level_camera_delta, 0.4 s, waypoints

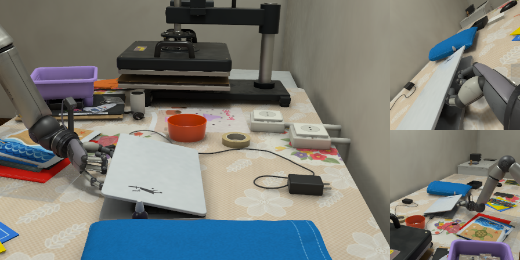R -162 378 806, 98 19 9, 6 17 -98, 0, tips 12 23 90, 17 32 57, 5 37 62, -11 109 93. Camera 430, 1 35 94, 100 -2 0

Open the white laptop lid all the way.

R509512499480499506501t503501500i500499500m500500500r496505496
